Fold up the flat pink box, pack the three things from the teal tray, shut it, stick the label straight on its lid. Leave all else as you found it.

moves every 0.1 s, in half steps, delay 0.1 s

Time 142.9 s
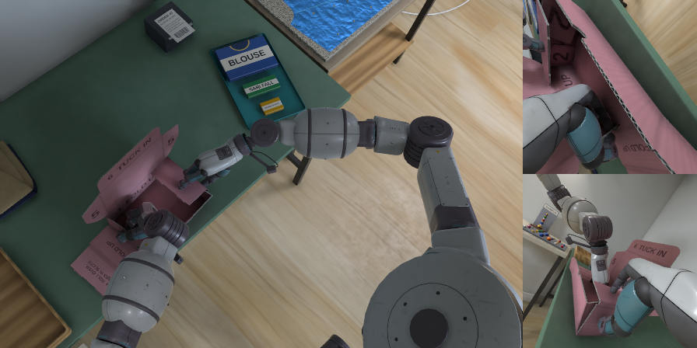C566 R495855389451584477424445464037t522520653i521601655m508554593e651808407 L446871358421560486481455413001t523464636i529441631m509444579e454804237

Ri501484499
hold
Ri502483498
Rt500496500i502486499
R496510506503502492500e492472512
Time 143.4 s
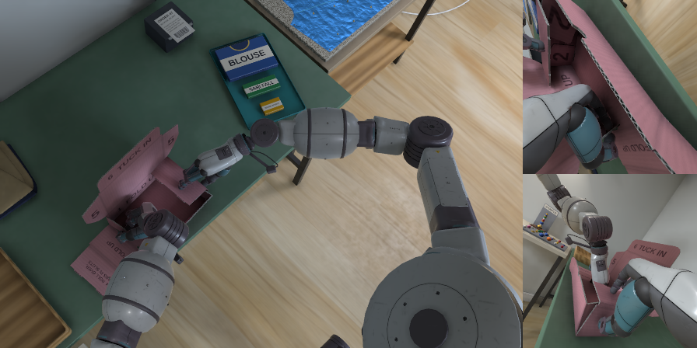C566 R495855389450584477424445464036t522520653i521599655m508554593e651808407 L446871358421560486481455413001t523464636i529441631m509444579e454804237

R495502504504504489500
R500502500506514484500t499497500i501490499
R505504496506524484500t500497500i501493499
R510504493505524487500i501494499e502418523
R512508492502516490500t500499500i501495499e500436515
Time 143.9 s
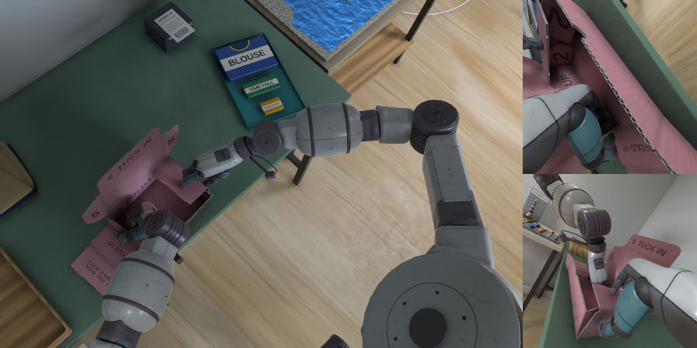C566 R496853388455588486416453473040t521515653i521596654m508554593e650795411 L446871358421560486480455413001t523464636i529441631m509444579e454804237

R512510492501514493500i501497500e499446512
R510508489501512493500i501497500
R514508483501512493500i501498500
R514506483500512496500i501498500e523526492
R515506484500514496500i501499500e527544487
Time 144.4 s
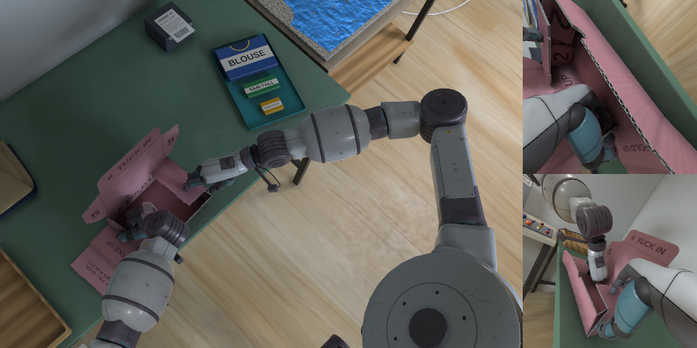C566 R500853384458590492411457483041t521514653i522598654m508554593e652784413 L446871358421560486480455413001t523464636i529441631m509444579e454804237

R510506484499522494500i501500500e527564481
R503508483497530495500e523582474
R496506486497536497500i500500501e513586470
R491506491497538499500i500500501
R487506495497536499500i500501500
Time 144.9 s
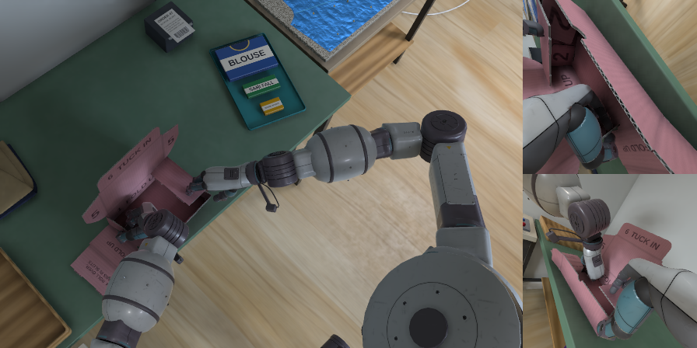C566 R502853380459591500409460507042t521514653i522599655m508554593e658802408 L446871358421560486480455413001t523464636i529441631m509444579e454804237

R480506500497534497500
R475506507497526495500i499501499
R473506513498516490500i499502500
R474508516498510486500
R474512516498506481500
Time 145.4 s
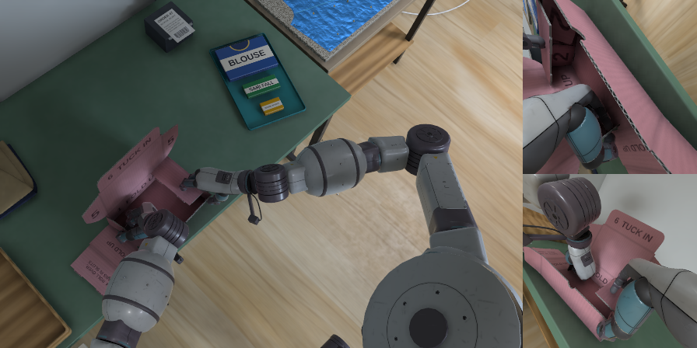C566 R497853381465593506411464529044t521513653i521601655m508554593e652814404 L446871358421560486481455413001t523464636i529441631m509444579e454804237

R482510513498502486500t500502500
R490506507499500494500
Rt500503500
hold
hold
